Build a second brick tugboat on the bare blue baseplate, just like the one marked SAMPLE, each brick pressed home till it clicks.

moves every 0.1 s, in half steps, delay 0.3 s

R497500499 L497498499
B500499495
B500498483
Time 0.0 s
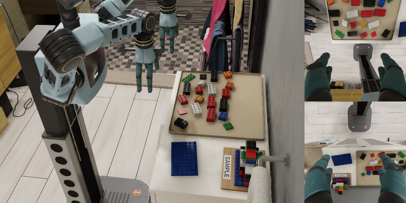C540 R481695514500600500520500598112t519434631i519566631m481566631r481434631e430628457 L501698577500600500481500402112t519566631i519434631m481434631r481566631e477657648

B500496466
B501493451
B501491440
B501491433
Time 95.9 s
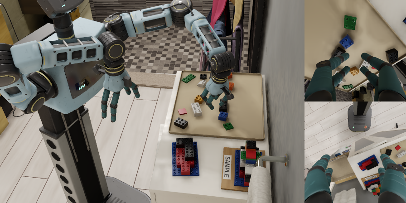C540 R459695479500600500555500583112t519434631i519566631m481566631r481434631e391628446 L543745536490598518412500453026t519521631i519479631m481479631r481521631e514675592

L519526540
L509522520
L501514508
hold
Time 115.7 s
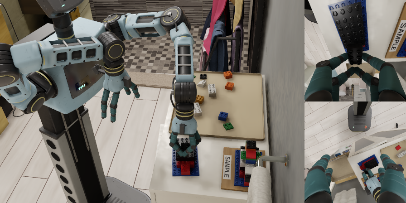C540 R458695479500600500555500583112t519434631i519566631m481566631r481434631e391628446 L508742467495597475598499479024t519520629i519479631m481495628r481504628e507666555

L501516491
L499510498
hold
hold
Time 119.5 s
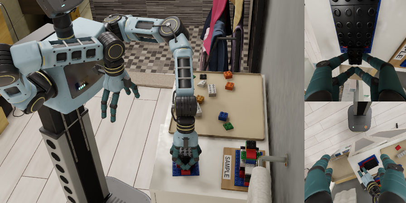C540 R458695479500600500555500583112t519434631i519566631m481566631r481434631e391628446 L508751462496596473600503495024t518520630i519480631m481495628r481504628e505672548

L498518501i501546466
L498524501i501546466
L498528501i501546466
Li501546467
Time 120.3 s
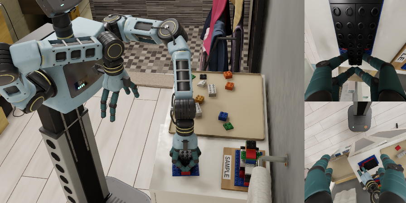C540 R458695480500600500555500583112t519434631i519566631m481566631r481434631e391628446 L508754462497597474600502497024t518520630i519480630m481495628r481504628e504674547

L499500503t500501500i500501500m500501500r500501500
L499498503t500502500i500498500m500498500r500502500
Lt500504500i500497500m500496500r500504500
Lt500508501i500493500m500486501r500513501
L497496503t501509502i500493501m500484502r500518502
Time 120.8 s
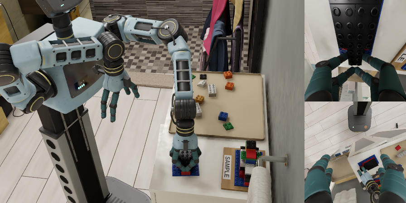C540 R458695479500600500555500583112t519434631i519566631m481566631r481434631e391628446 L508754462497597475600502497026t518521629i519478630m481494628r481505629e504674547

L497486503t501503502i500496501m500486502r500516502
L498476505t500498501i500501500m500491501r500510501
L501464508t500497500i500502500
L505456517m500497500r500503500
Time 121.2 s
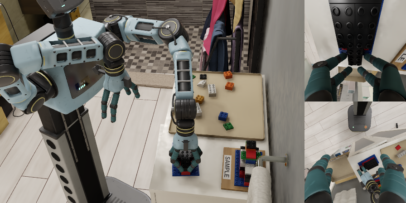C540 R459695479500600500555500583112t519434631i519566631m481566631r481434631e391628446 L508754462497597475600502496040t518529630i519472631m481483630r481516630e504673547

L512458543502500499500r500502500
L522464571504500498500m500498500
L531474602506500499500r500501500
L539482622506500499500e528466597
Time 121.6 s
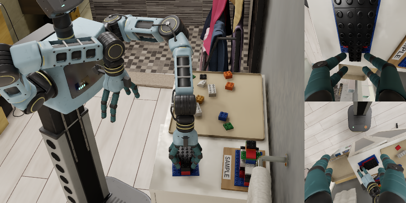C540 R458695479500600500555500583112t519434631i519566631m481566631r481434631e391628446 L508749463497597474600502497038t518527631i519473631m481474631r481526631e505671549

L543490636509500501500e526472606
L545496642509500501500e519476611
L544498644511500500500e516488615
L544500644513500499500e513506618
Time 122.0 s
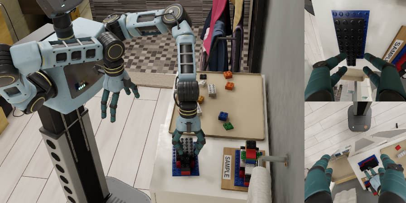C540 R458695479500600500555500583112t519434631i519566631m481566631r481434631e391628446 L513744476498597476600502497038t518527631i519473631m481472631r481527631e509665561

L544500644513500499500e509518618
L544502644514500498500e503532620
L544500644514500498500e495532615
L544500644517500499500e488540614
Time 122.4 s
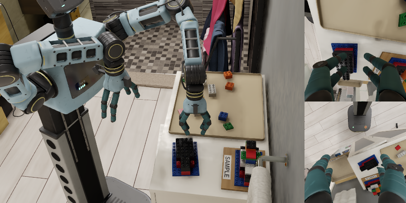C540 R459695479500600500555500583112t519434631i519566631m481566631r481434631e391628446 L520744498498598480600501497038t518527631i519473631m481472631r481527631e512662580

L544500644514500498500e479540609
L544502644514500498500e472538603
L544504644514500498500e466542599
L544504644513500499500e461544593
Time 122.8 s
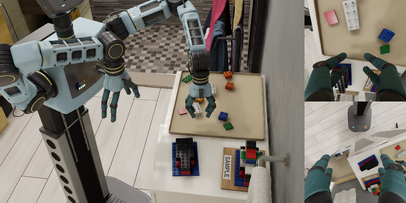C540 R459695479500600500555500583112t519434631i519566631m481566631r481434631e391628446 L527744521499599487600501497038t518527631i519473631m481472631r481527631e511666600

L543508642511500500500
L543512641511500500500
L540520629
L533526614508500499500
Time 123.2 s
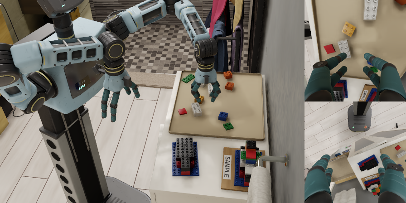C540 R459695479500600500555500583112t519434631i519566631m481566631r481434631e391628446 L534744541499600493600500497038t518527631i519473631m481472631r481527631e506673617

L525534589
L519538566506500499500
L510536539
L504528520
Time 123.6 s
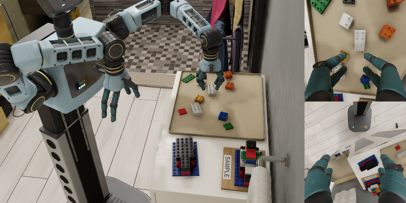C540 R459695480500600500555500583112t519434631i519566631m481566631r481434631e391628446 L541747565499600497600500497038t518527631i519473631m481472631r481527631e498679629

L499516507
hold
hold
hold
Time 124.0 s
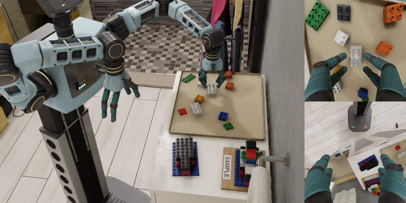C540 R459695479500600500555500583112t519434631i519566631m481566631r481434631e391628446 L544752573499600499600501497038t518527631i519473631m481472631r481527631e496682631

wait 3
L497498497
hold
L497498497
hold
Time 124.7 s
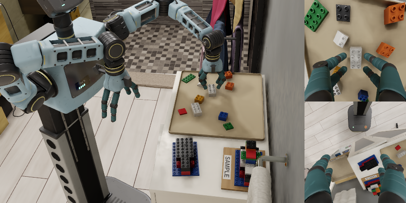C540 R459695479500600500555500583112t519434631i519566631m481566631r481434631e391628446 L544754574500600500600500497038t518527631i519473631m481472631r481527631e496682631

hold
L499508498501498497500
L499518498
L499528498
L499530498
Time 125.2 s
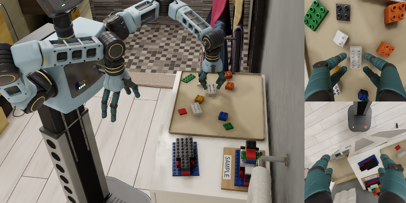C540 R459695479500600500555500583112t519434631i519566631m481566631r481434631e391628446 L544754573500600500600500497038t518527631i519473631m481472631r481527631e496682631

L497524499
Lt500495500i500505500m500505500r500495500
L496506500m500510500
Lt500495500i500505500m500504500
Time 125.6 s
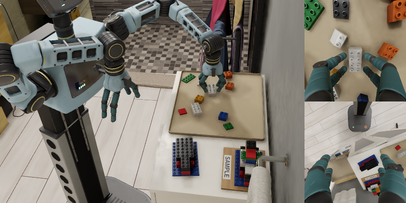C540 R459695479500600500555500583112t519434631i519566631m481566631r481434631e391628446 L544758573500600500600500498038t518527631i519473631m481472631r481527631e497682630

L497502499t500495500i500505500m500504500r500495500
Lt500499500i500501500m500501500r500499500
Lt500487495i500520493m500520493r500480493
Lt500475488i500537480m500537480r500464481
Lt500469483i500545470m500545470r500456471
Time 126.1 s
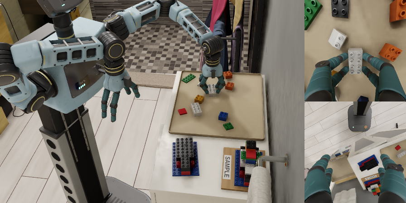C540 R459695479500600500555500583112t519434631i519566631m481566631r481434631e391628446 L544759573501600500600499498028t518522631i519477631m481478631r481523631e497682630

Lt500470484i500544471m500544471r500457472
Li500544470m500544470
Li500545469m500545469
Lr500457471
hold
L496494500
L496484500
L497466499500504500500
L497446497500512500500
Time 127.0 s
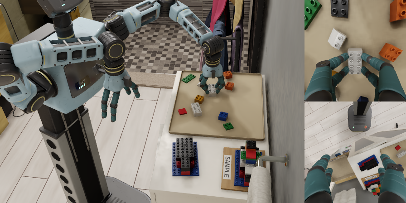C540 R459695480500600500555500583112t519434631i519566631m481566631r481434631e391628446 L544760573500600500600500498024t519520630i519479631m481480630r481520630e497682630

L491434484500524500500
L485428465500536500500
L473434437502544499500
L464442411502550499500
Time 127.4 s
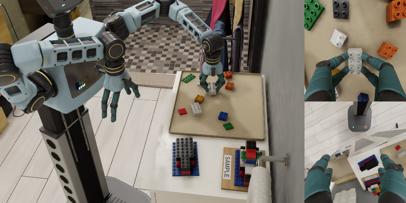C540 R459695479500600500555500583112t519434631i519566631m481566631r481434631e391628446 L544756573500600500600500495024t518520630i519479631m481480630r481520630e497682630

L456454393501552502500
L452466381501552502500
L450476378500552500500
L448484374500550500500e546466409
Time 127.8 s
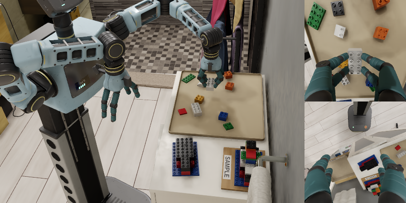C540 R459695480500600500555500583112t519434631i519566631m481566631r481434631e391628446 L541745565501600500597499474024t519520630i519479631m481480630r481520630e499680628

L448488374498552501500e542466399
L448492374498552501500
L448494374498552501500
L448496372498550501500
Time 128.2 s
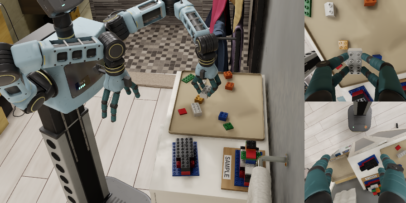C540 R459695479500600500555500583112t519434631i519566631m481566631r481434631e391628446 L534741546501600501585500447024t519520630i519479631m481480630r481520630e507675616

L450498371498550501500
L448498372498552501500
L448498372497552499500
L448498374497552499500
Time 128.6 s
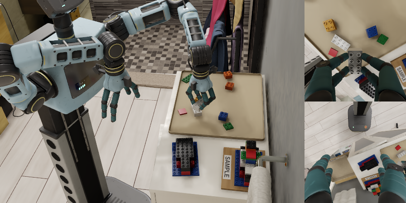C540 R459695479500600500555500583112t519434631i519566631m481566631r481434631e391628446 L528740528501600501569500428024t519520630i519479631m481480630r481520630e512670599

L448500374497552499500
L451502375498552501500e479508374
L453506381498550501500
L458510392497550499500
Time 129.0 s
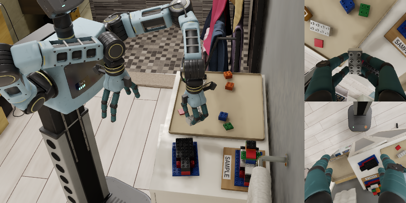C540 R459695479500600500555500583112t519434631i519566631m481566631r481434631e391628446 L519739505501600501543501410024t519520630i519479631m481480630r481520630e514670579

L463516409497546499500
L470522430497540499500
L480526452497528499500
L489524474
